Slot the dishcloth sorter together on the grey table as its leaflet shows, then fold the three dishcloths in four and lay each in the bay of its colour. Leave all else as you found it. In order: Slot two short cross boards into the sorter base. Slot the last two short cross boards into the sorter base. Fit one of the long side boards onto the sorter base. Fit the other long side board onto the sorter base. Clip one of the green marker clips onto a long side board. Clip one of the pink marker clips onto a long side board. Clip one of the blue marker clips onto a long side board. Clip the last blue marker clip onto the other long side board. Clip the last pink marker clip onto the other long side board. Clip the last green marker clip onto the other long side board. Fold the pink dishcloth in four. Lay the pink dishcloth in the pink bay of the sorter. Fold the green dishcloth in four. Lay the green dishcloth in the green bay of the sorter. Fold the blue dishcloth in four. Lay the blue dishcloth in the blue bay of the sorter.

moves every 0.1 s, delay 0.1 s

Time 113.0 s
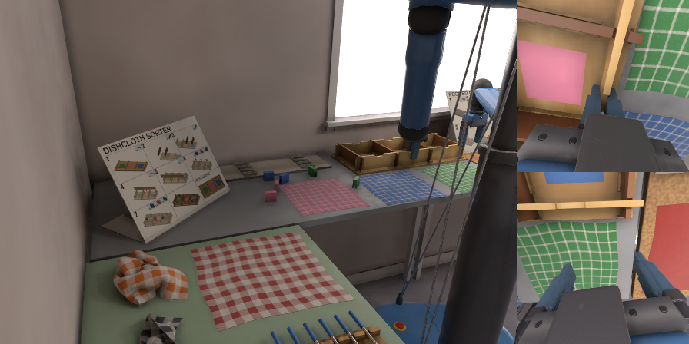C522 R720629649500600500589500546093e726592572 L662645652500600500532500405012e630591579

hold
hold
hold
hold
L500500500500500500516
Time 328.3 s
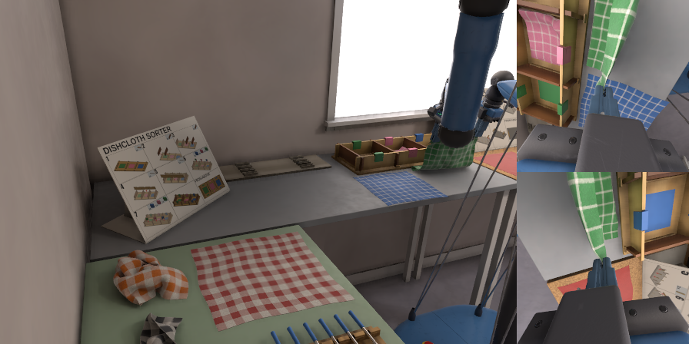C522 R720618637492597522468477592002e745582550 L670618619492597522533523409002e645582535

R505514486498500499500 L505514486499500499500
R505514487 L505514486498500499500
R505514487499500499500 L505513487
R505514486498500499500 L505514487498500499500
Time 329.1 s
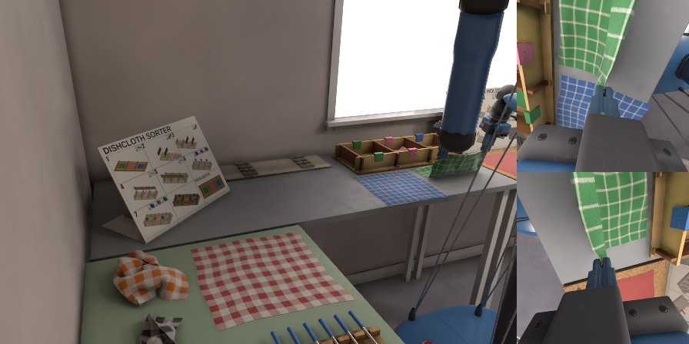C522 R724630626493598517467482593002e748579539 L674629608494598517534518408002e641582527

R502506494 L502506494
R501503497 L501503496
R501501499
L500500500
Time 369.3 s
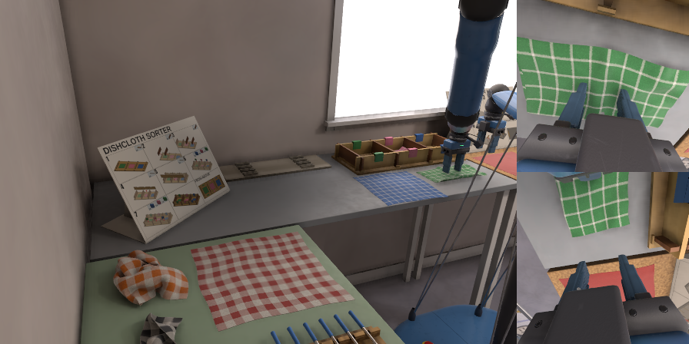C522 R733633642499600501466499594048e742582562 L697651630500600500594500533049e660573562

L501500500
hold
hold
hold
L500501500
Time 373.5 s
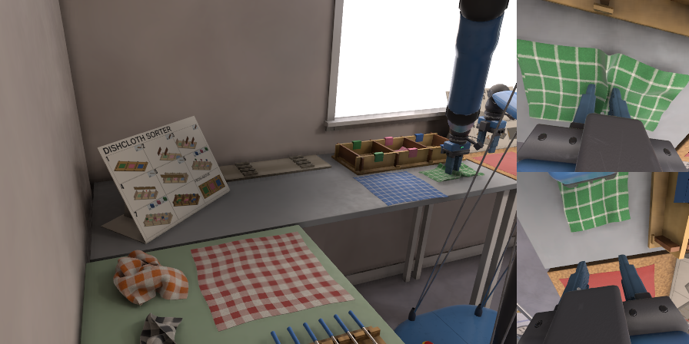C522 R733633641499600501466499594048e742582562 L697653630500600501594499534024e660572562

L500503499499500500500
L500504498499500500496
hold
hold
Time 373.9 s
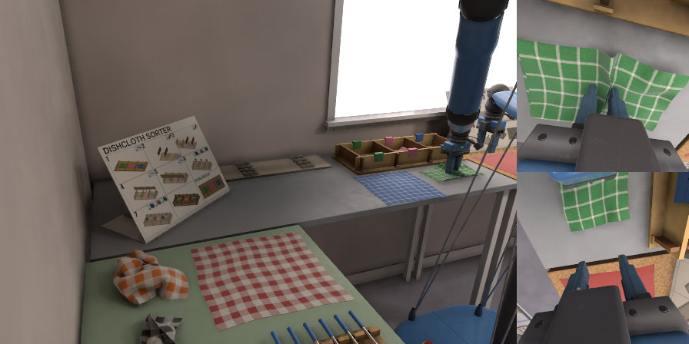C522 R733633641499600501466499594048e742582562 L697653630500600500594500534021e661572563

hold
L499504498500500500495
hold
hold
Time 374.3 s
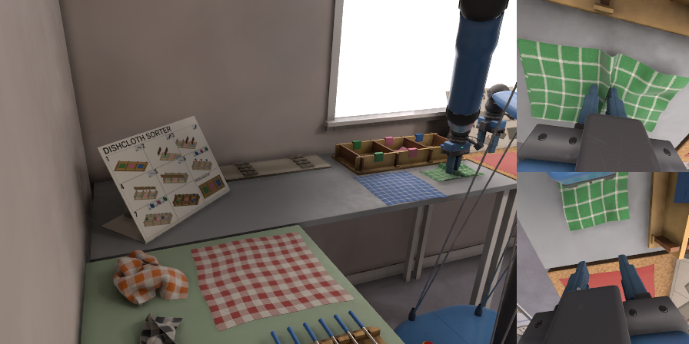C522 R733633641499600501466499594048e742582562 L697653630500600501594500534017e660572563

hold
L500504499499500500495
hold
L500504499499500500496
hold
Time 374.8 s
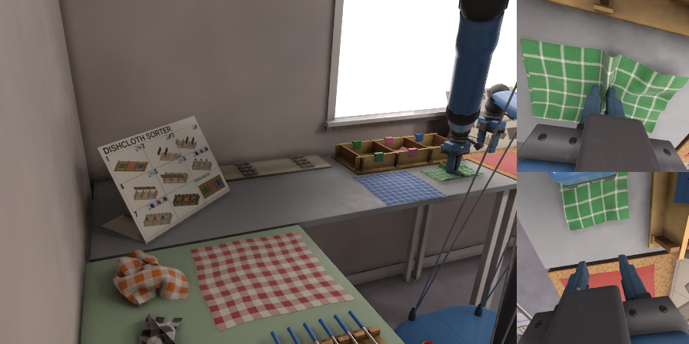C522 R733633641499600501466499594048e742582562 L697653630500600500594500534011e661572563

L500504498500500499496
hold
L499503498499500500495
L499504499
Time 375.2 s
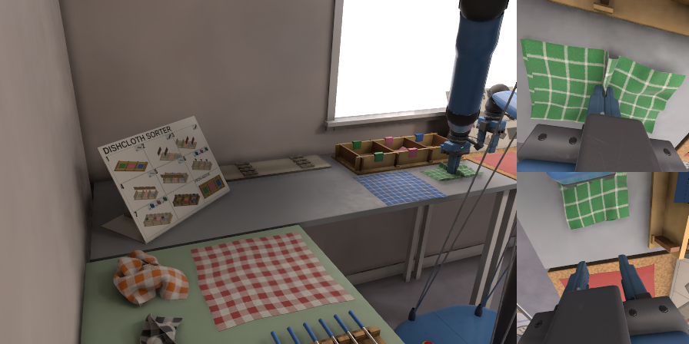C522 R733633641499600501466499594048e742582562 L697653630500600501594499534003e660572563

hold
hold
hold
L499503499
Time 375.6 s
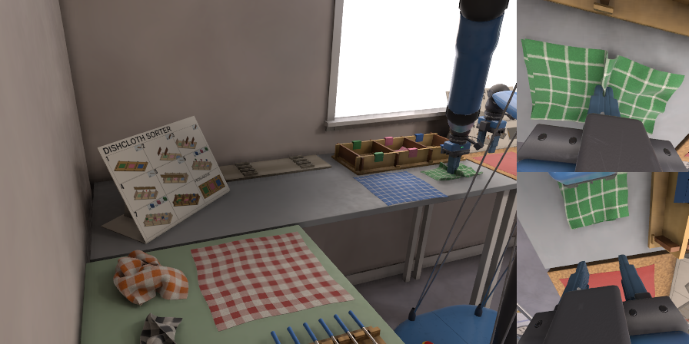C522 R733633641499600501466499594048e742582562 L697653630500600500594500534003e661572563

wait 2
L499502499
L499500499
L499496499
L500491499
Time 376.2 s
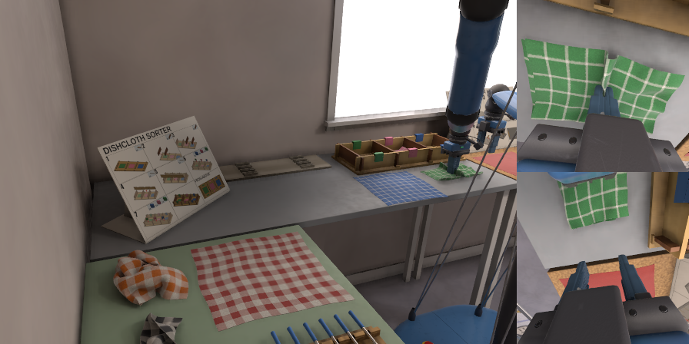C522 R733633642499600501466499594048e742582562 L697653630500600500594500534003e660572562

L500487499
L500486499
L500486500
L500486500
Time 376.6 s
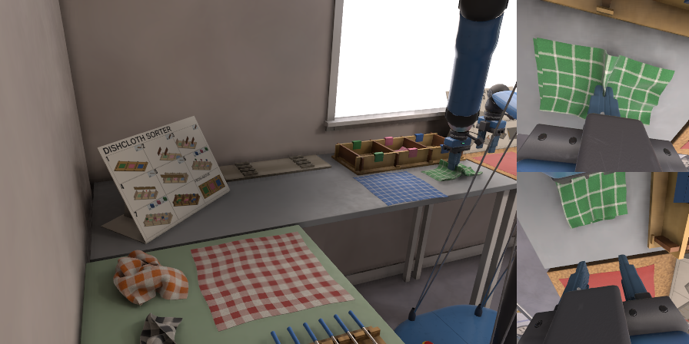C522 R733633642499600501466499594048e742582562 L697648630500600500594500534003e659573561

L500488500
L500491500
L500494500
L500496500
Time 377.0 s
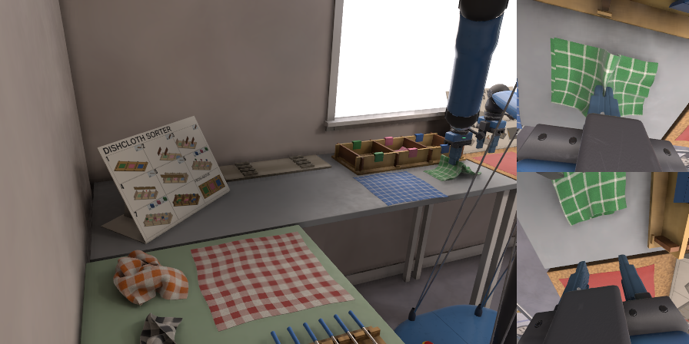C522 R733633642499600501466499594048e742582562 L697643630500600500594500534003e659574560

hold
hold
hold
L500498500
L500495500
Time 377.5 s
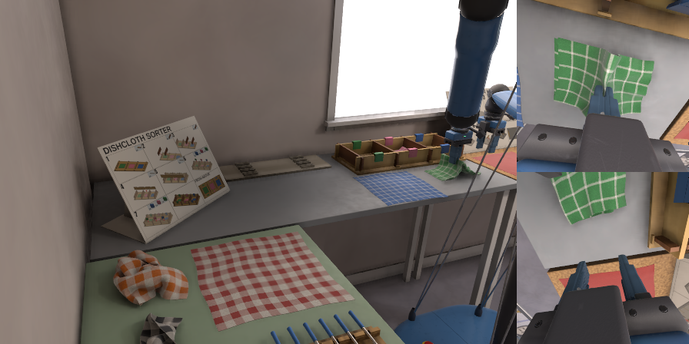C522 R733633642499600501466499594048e742582562 L697642630500600500594500534003e659574560

L499490500
L499485501
L499482501
L498481501
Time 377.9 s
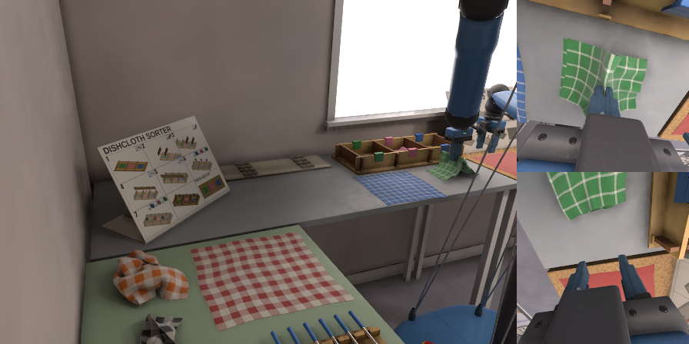C522 R733633642499600501466499594048e742582562 L697637630500600500594500534003e659574560

L496480502500501500500
L495480503
L493482505
L490484505
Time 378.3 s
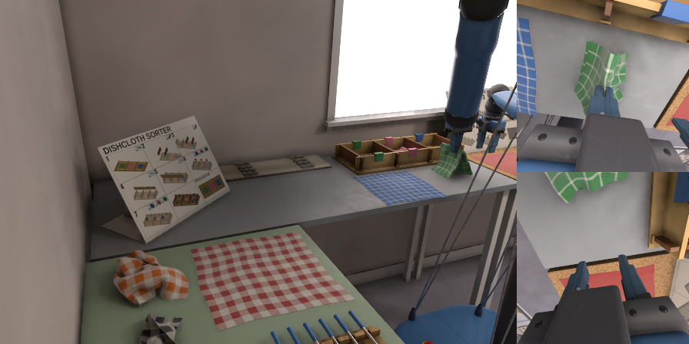C522 R733633642499600501466499594048e742582562 L694628632501600500594499533003e658574560

L488485505
L486487506
L485489507
L484491507
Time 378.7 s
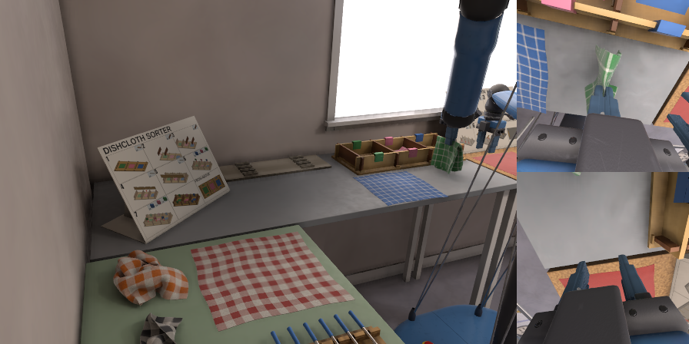C522 R733633642499600501466499594048e742582562 L688622635501600500594499533003e656573562

L485493505
L489494504
L492496503
L496498502
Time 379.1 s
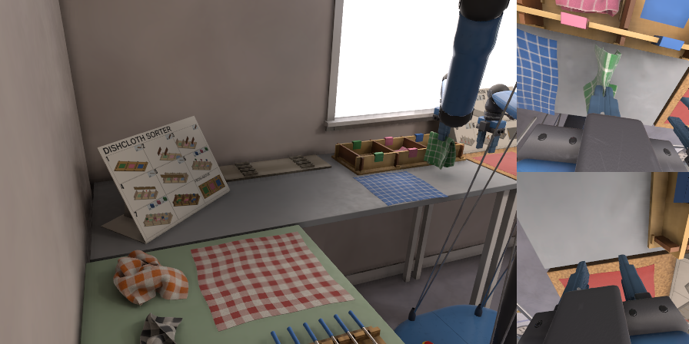C522 R733633642499600501466499594048e742582562 L684619637501600500594499533003e655573563

L498499501
hold
hold
hold
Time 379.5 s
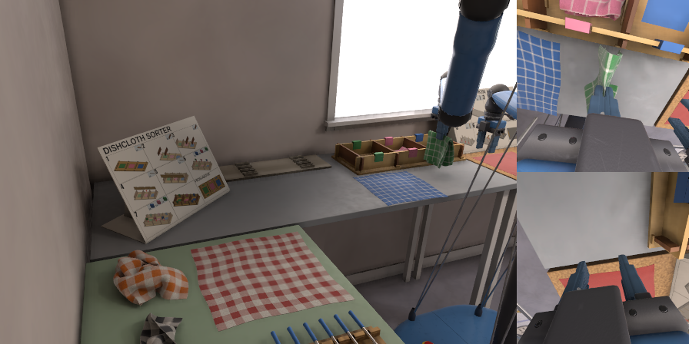C522 R733633642499600501466499594048e742582562 L683619637500600500594500533003e655573563

hold
hold
hold
hold
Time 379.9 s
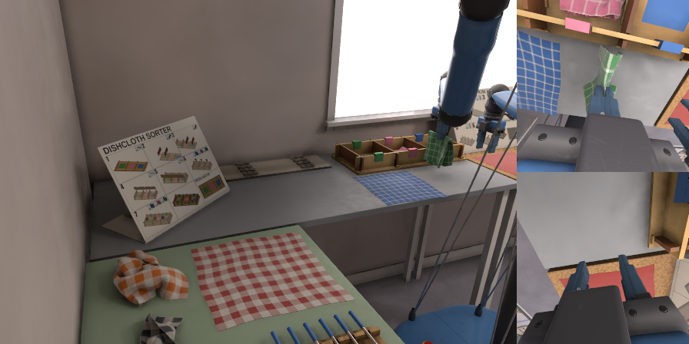C522 R733633642499600501466499594048e742582562 L683619637500600500594500533003e655573563

hold
hold
hold
hold
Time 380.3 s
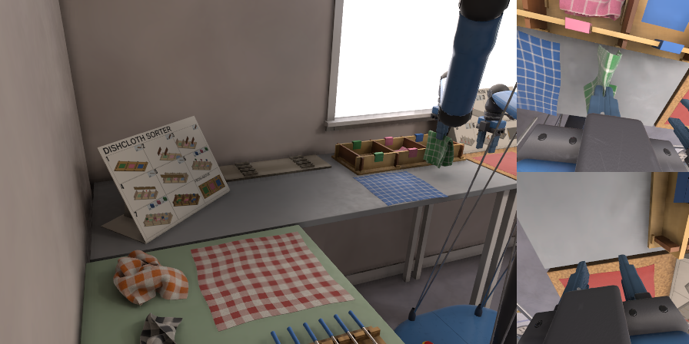C522 R733633642499600501466499594048e742582562 L683619637500600500594500533003e655573563

hold
L499497500501500501500
L497493501502500501500
L494487503502500501500
L490482505503500501500
L487481508503499502500
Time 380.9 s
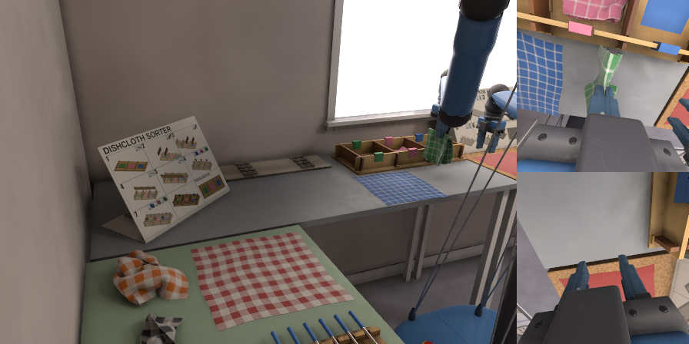C522 R733633642499600501466499594048e742582562 L681615638499600503594500533003e654573563

L484482511503500502500
L482486515501501501500
L480491517498500500500
L479494519498500499500
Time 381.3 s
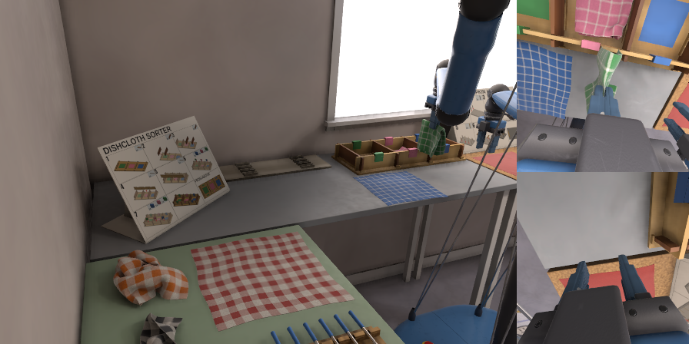C522 R733633641499600501466499594048e742582562 L674608643498600505594501533003e653571568

L478495519498501499500
L478496519498501499500
L478496520498500499500
L479496521
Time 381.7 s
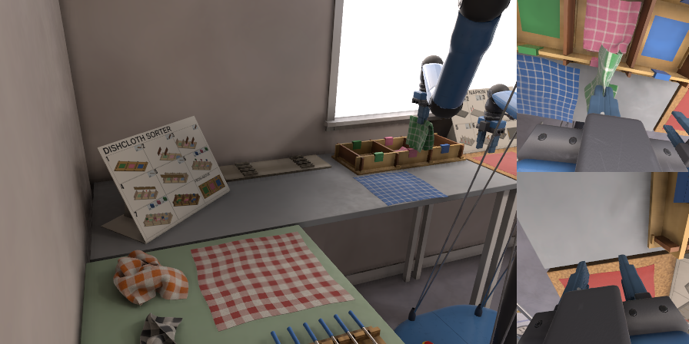C522 R733633642499600501466499594048e742582562 L664606652499600502595500532003e650567576

L480498522499500500500
L481500522
L481501522
L483503522
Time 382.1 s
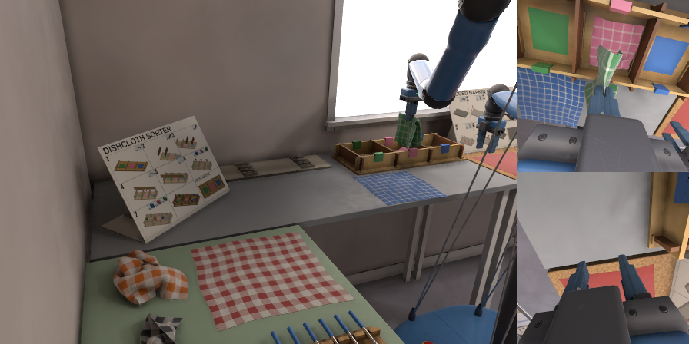C522 R733633642499600501466499594048e742582562 L655606662500600500595500532003e647561585

L484506519
L489512513
L492518508
L496520503
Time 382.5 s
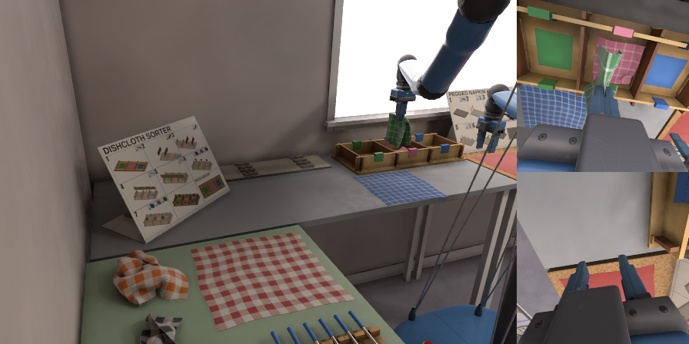C522 R733633642499600501466499594048e742582562 L650611669500600500595500532003e644556590

L498517501
L499512500
L500507499
L500503499
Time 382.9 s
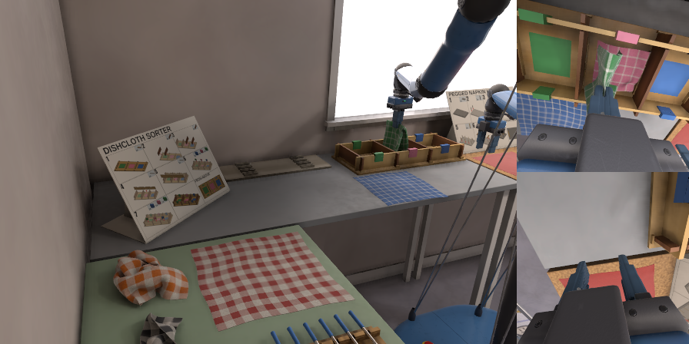C522 R733633642499600501466499594048e742582562 L649618670500600500595500532003e644556590

hold
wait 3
L499500499
L496500499
L493501497500501500500
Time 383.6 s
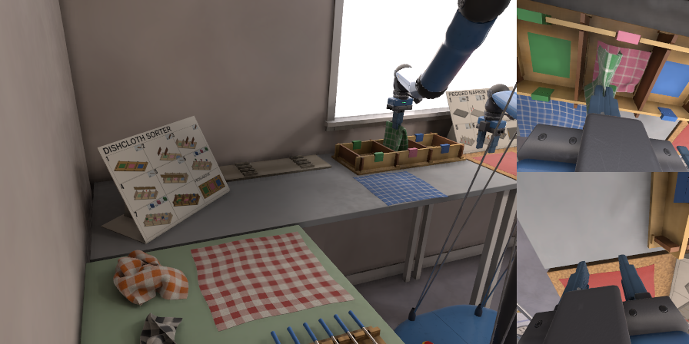C522 R733633642499600501466499594048e742582562 L648618669500600500595500532003e644556590

L490502496
L487502495
L485503494
L484503494
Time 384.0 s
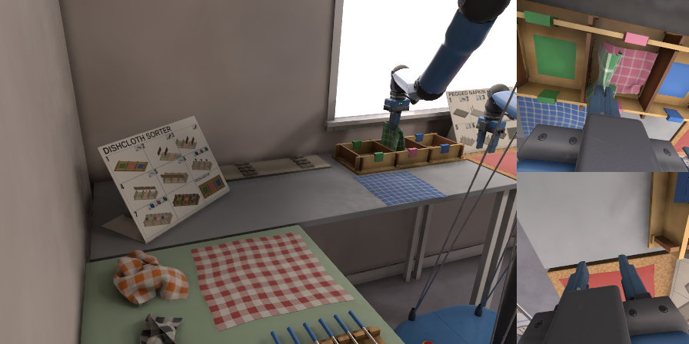C522 R733633642499600501466499594048e742582562 L643619668500600500595500532003e641558587

L484503495
L485504495
L486505495
L486506495500500499500
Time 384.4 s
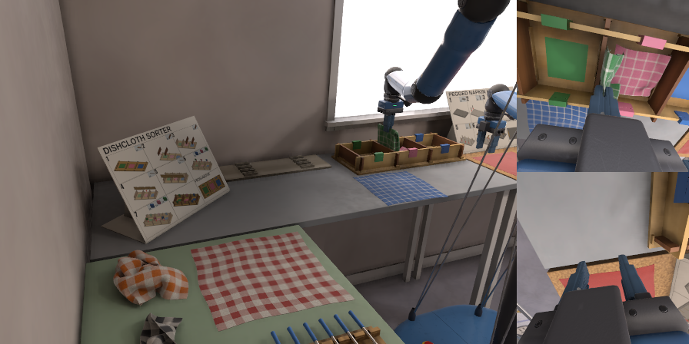C522 R733633642499600501466499594048e742582562 L636621666500600500595500532003e639560585

L487507495
L487508494
L487509494501500500500
L488509495
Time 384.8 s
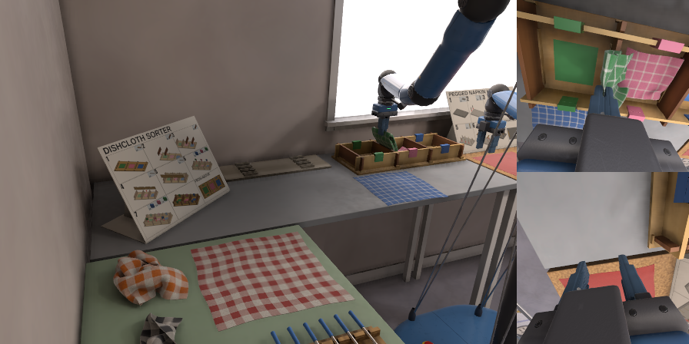C522 R733633642499600501466499594048e742582562 L631624663501600500595499532003e636562583

L488509496
L489511496500501499500
L490512496501500498500
L491512496
